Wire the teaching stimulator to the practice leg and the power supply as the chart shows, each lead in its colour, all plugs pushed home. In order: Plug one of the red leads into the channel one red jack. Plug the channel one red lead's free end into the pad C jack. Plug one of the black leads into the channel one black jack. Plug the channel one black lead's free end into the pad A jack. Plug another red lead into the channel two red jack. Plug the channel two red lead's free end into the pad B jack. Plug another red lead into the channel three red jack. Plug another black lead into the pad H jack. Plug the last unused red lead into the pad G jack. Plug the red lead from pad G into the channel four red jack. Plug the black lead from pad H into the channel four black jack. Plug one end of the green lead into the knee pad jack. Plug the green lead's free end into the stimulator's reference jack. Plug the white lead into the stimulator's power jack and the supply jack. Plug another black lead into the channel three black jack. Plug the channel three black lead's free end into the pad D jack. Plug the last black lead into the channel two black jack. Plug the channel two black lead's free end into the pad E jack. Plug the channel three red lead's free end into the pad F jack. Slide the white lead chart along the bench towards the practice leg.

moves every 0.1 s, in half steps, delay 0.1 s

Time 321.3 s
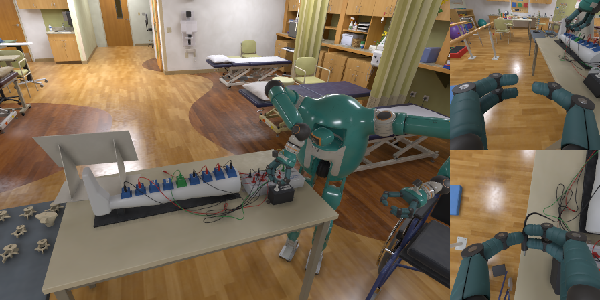C529 R549659465456586475451500587002t500489629i512508630m488509630e558589551 L653666438407528476475500597019t500519630i512483630m488483630e757613494

R436428448489510521500
R445442456489510519500
R458456466493508516500
R475474478496504509500
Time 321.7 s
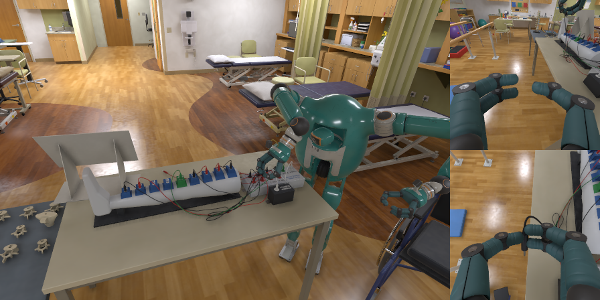C529 R536644455442577473458500591002t500489629i512508630m488509630e565591546 L653666437407528476475500597019t500519630i512483630m488483630e757613494

R491490492498502504500
hold
hold
hold
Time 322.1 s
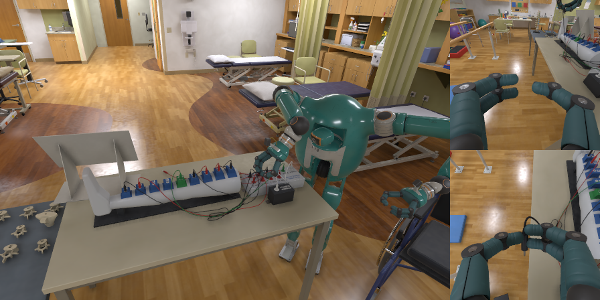C529 R533641453439575473459500591002t500489629i512508630m488509630e567593544 L653666438407528476475500597019t500519630i512483630m488483630e757613494

hold
R499502508503490497500
R497506521510478493500
R494508534514466489500
R492510544517456486500e438474558
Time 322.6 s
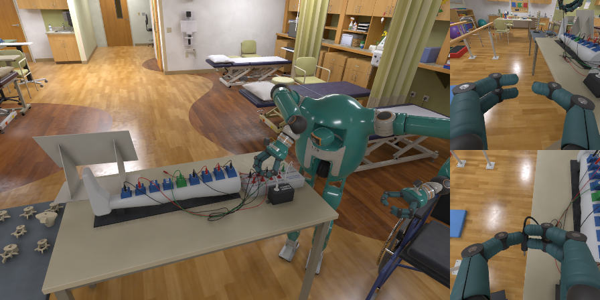C529 R533642455443577471452498588002t500489629i512508630m488509630e563591547 L653666437407528476475500597019t500519630i512483630m488483630e757613494

R491510551516448488500
R491512555514442493500
R491516560508440497500
R490514559502440501500
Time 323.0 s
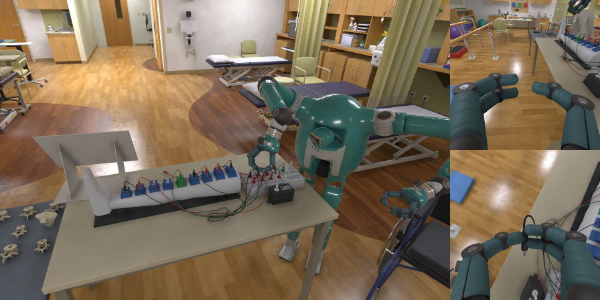C529 R532645466462585463423493563002t500489629i512508630m488509630e549586561 L653666438407528476475500597019t500519630i512483630m488483630e757612494

R490512559494440504500
R491512555488442508500
R492510553479444513500
R494508550474448515500e458520602
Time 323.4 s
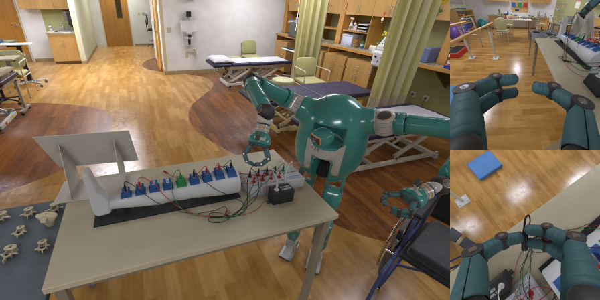C529 R530648478479582447403491523002t500489629i512508630m488509630e533588582 L653666438407528476475500597019t500519630i512483630m488483630e757612494

R494508550468452514500
R494508548463454514500
R492510549457460509500
R494506550453466503500
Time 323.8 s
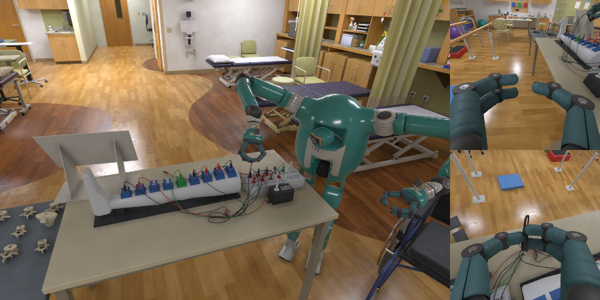C529 R529650488495565424403480489002t500489629i512508630m488509630e525594605 L653666438407528476475500597019t500519630i512483630m488483630e757612494

R496502535465482500500
R497500516479496497500e495524531
R503502508485500494500
R502504510488500493500
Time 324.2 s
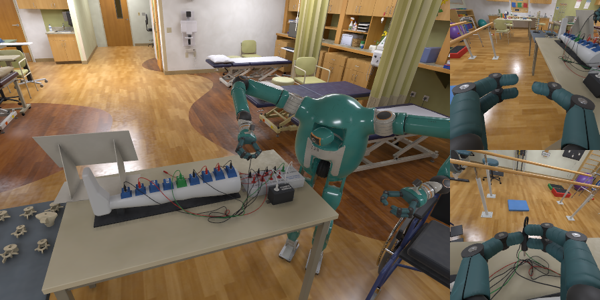C529 R528650495507544410405475480002t500489629i512508630m488509630e522602619 L653666438407528476475500597019t500519630i512483630m488483630e757613494

R500494509485500494500
R500504511487502494500
R502504510487502494500e491560526 Le499498497
R505506509487502494500
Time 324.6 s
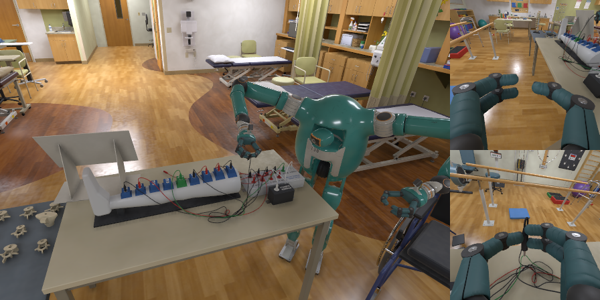C529 R528650497510534407404478482002t500489629i512508630m488509630e521608624 L653666437407528476475500597019t500519630i512483630m488483630e757613495

R502484510485502495500
R502506510487506490500
R501500507488508488500
R499498508487510485500
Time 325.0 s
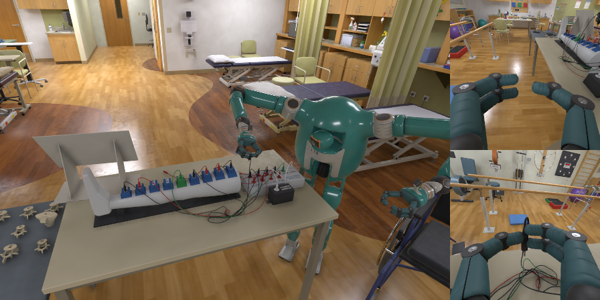C529 R530650499510526404403481485002t500489629i512508630m488509630e520620628 L653666438407528476475500597019t500519630i512483630m488483630e757612494

R497498507488510488500
R498498505488510488500e508566512
R500498504489510486500e509538508 Le501500498
R502498505488512484500e518592508
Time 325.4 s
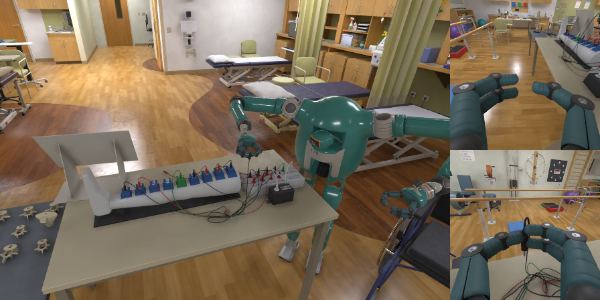C529 R529650501504517402401490494002t500489629i512508630m488509630e520635633 L653666438407528476475500597019t500519630i512483630m488483630e757612494

R503514503492512483500
R498502505495508491500
hold
hold
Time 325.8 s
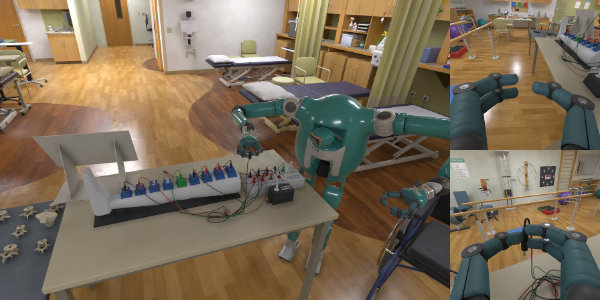C529 R529649501498510401400500502002t500489629i512508630m488509630e523650634 L653666437407528476475500597019t500519630i512483630m488483630e757612494

R501500498
hold
hold
hold
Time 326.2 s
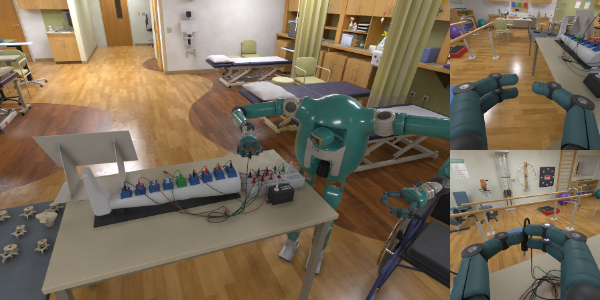C529 R529649501498510401400500502002t500489629i512508630m488509630e523651634 L653666437407528476475500597019t500519630i512483630m488483630e757612494

R499500497
B498500500
R498500495 B497500500
R498498495 B496499500
R496498494 B496499501
